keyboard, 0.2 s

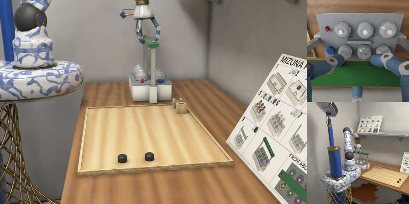R -33 145 1493, 9 100 -1, 38 -2 92, 53, tips 0 -33 146, 28 15 145, -34 19 147. Base. Camera 394, 0 28 96, 100 0 0

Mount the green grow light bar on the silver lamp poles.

> f5 x15
